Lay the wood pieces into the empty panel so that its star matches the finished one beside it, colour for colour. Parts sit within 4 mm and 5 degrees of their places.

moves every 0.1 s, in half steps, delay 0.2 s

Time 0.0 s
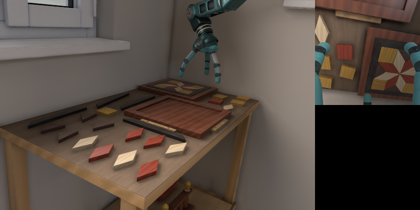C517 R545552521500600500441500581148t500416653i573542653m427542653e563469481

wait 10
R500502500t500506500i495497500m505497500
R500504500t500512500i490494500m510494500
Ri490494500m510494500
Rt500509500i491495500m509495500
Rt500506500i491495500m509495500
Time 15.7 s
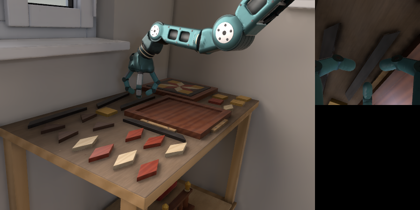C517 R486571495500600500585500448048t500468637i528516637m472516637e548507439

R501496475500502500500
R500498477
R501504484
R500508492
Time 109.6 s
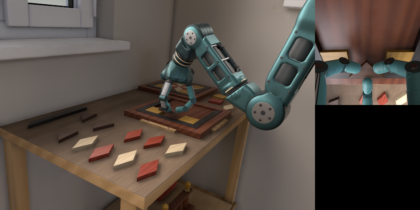C517 R513569452492599488546493411025t500477636i518510637m483510636e569549412

R501506498498494501500
R502510499
R502512499
R501512498
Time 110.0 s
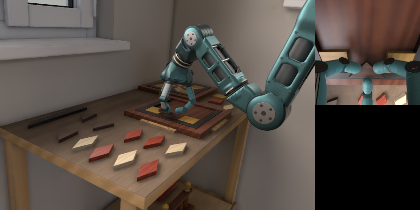C517 R513570452492599487548492413025t500477636i518510637m483510636e570549412

R500510500
R500508500
hold
Rt500502498
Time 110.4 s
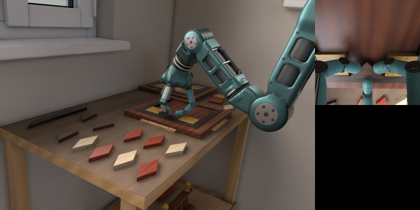C517 R513573452492599487548492413025t500477636i518510637m483510636e571549411

R500500500
hold
hold
Rt500501500i498499499m502499499
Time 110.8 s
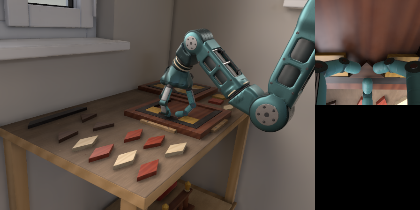C517 R513573452492599487548492413025t500477636i518510637m483510636e571550411

Rt500500501i499500500m501500500
Rt500499500i501501500m499501500
Rt500498500i502501500m498501500
Rt500497500i503502500m497502500
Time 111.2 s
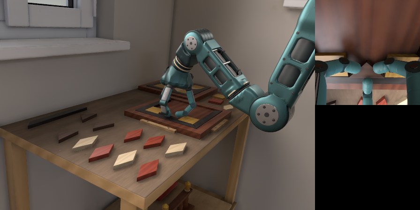C517 R513573452492599487548492413026t500477636i518510637m483510636e571550411

Rt500497500i505503500m495503500
hold
Rt500499500
hold
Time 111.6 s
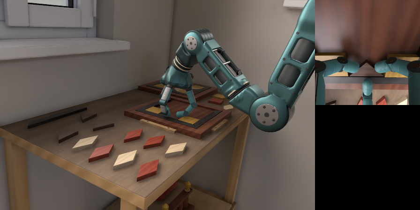C517 R513573452492599487548492413033t500474636i521512637m479512636e571550411

hold
R497500497
R493500494
R492500491
R492500491
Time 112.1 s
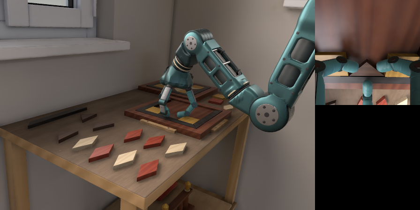C517 R513573452492599487548492413037t500474636i523513637m477513636e571550411

hold
R499500498
R500498500
R501494502
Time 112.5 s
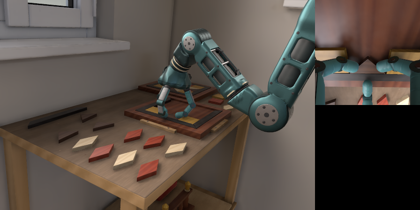C517 R511573450492599487548492413037t500474636i523513637m477513636e571549411

R503492505
R501496502
hold
hold
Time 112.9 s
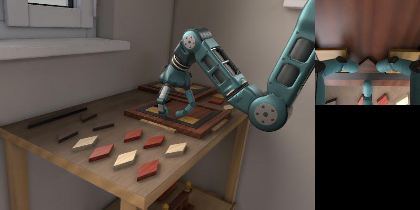C517 R512572451492599487548492412037t500474636i523513637m477513636e570549411

R500494500t500499500i501501499m499501500
R500488500
R496480499
R488478499501502498500
R459476496503506497500
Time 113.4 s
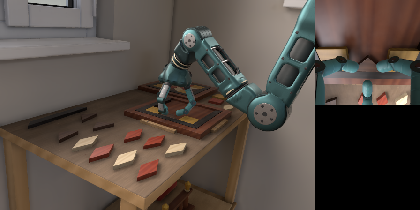C517 R512571451492599487548492413038t500473636i524514636m476514637e570549411

R427480493504508495500
R396486491506514495500
R379492488506518495500
R370496487506522493500
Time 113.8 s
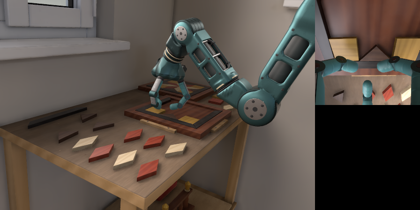C517 R504566450494599489545493411039t500473636i524514636m476514637e561547414

R370498487508524494500
R372502488507524496500
R375508486507524496500
R391514489507524496500
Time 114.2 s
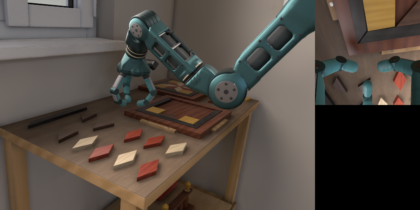C517 R478565448497600494531495405039t500473636i524514636m476514637e541537415

R407518492507522498500
R433520493504516499500
R459522496502510501500
R482518499
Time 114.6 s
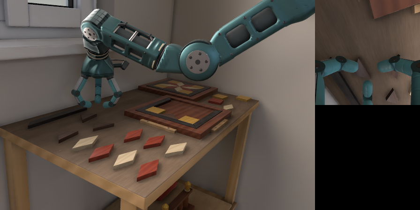C517 R455568445500600499515499401039t500473636i524514636m476514637e521520414

hold
hold
R500512500
R501522498502500501500
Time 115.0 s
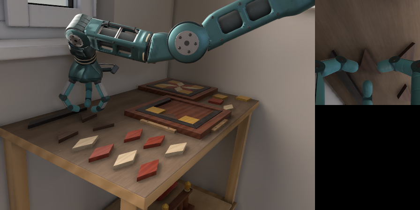C517 R449571444500600500510500401039t500473636i524514636m476514637e516513414

R501526498
R500526500
R499522502
R499516502
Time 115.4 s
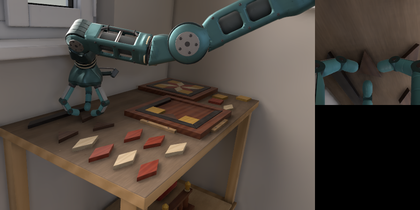C517 R449574444500600501510501401039t500473636i524514636m476514637e516513414

hold
R500502500
hold
hold
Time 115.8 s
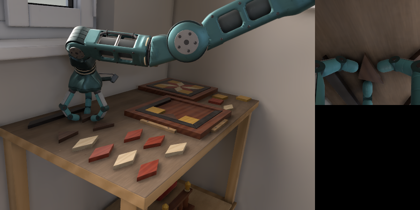C517 R449578444500600501510501401039t500473636i524514636m476514636e515512414

Rt500506500i495497500m505497500
Rt500511500i491495500m509495500
Rt500501500i499499500m502499500
Rt500501500i498499499m502499499
Rt500499499
Rt500503499i497498499m503499499
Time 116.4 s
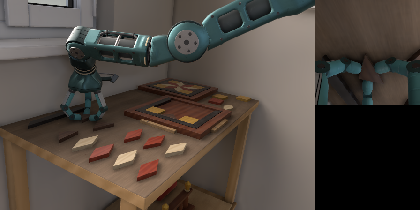C517 R449578444500600501510501401028t500478636i520512636m481511637e515512414

Rt500502499
hold
R500498500
R500494500
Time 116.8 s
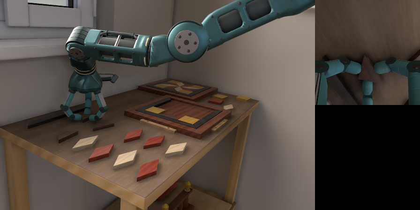C517 R449578444500600501510501401027t500479636i519511636m481511636e515512414

R502486501
R502476501i498499499
R518472503
R548470508498498499500
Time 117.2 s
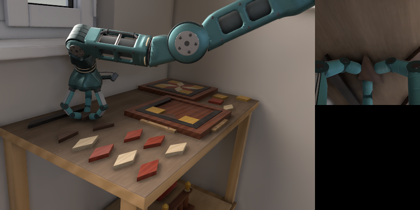C517 R449576444500600501510501401027t500479636i519511636m481511636e516513414

R580474511499498498500
R602478515499498498500
R616484517497498497500
R624488517497498495500
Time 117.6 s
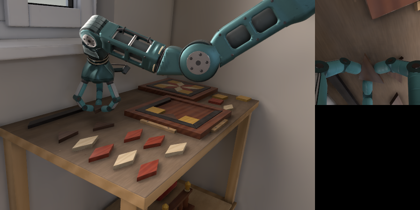C517 R460570446500600500511500401027t500479636i519511636m481511636e524523414

R626492518497500495500
R628496519497502495500
R628498519497504495500
R628500519498506493500
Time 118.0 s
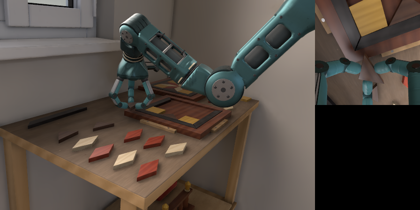C517 R485568450502600499512498401027t500479636i519511636m481511636e541537414

R626502518498508493500
R626504518497510495500
R624508517499514496500
R618510518500516494500
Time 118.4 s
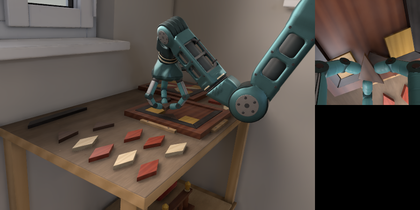C517 R512568454505600497507497400027t500479636i519511636m481511636e557545414

R598514514500514494500
R566516511499510496500
R536514506501506498500
R514508502
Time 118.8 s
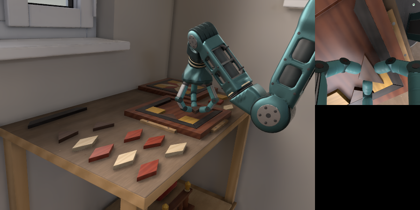C517 R534570457507600496497496400027t500479636i519511636m481511636e572550410

hold
hold
R499502502499502498500
R499506502499504496500
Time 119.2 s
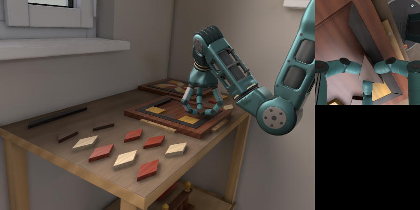C517 R537571457507600496495496400027t500479636i519511636m481511636e575550409

R499508502
R498508501
R500506500
hold
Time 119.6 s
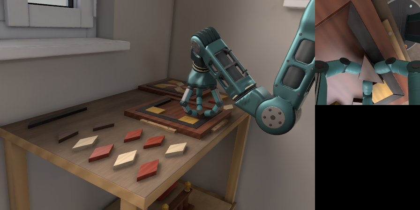C517 R537572458509600495493496400027t500479636i519511636m481511636e574550409

hold
hold
Rt500501500i499499499m501499499
Rt500500499i499500500m501500500
Rt500499500i501501500m499501500
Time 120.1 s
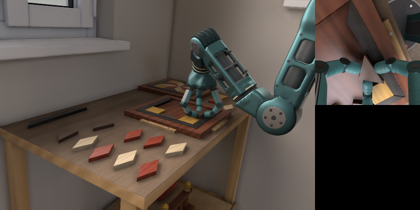C517 R537573458509600495493496400027t500479636i519511636m481511636e575550409

Rt500498500i502501500m498501500
Rt500497500i502501500m497501500
Rt500497500i502501500
Rm498501500
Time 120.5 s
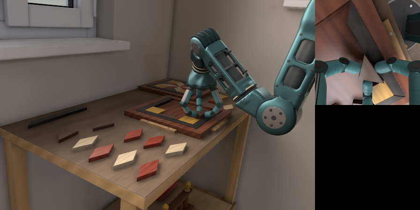C517 R537573458509600495493496400030t500477636i521512636m480511636e575550409

Rm498501500
R502500499t500499501
R506500495
R509500492
R509500492
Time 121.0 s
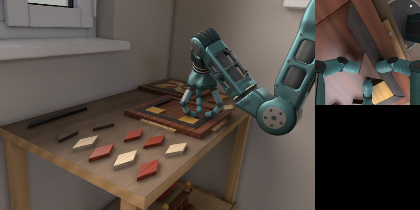C517 R537573457509600496493496400035t500474636i522513636m477513636e575550409

R507500496
hold
R500498500
R498494501
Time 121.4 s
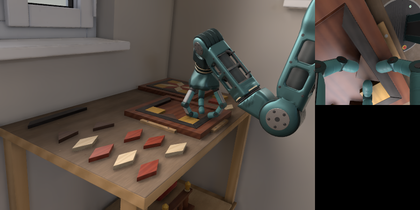C517 R539573456509600496493496400036t500474637i522513636m477513636e576551407

R498494501
R498496501
hold
hold
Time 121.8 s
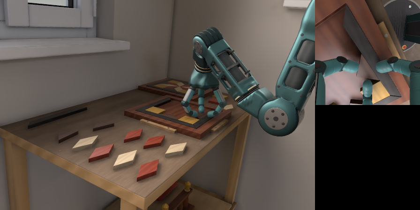C517 R538572456509600495493496400036t500474637i522513636m477513636e576551408

hold
R500494500t500495500i505503500m496502500
R500488500t500494500i506503500m495503500
R500482494499498502500
R494478486498492501500
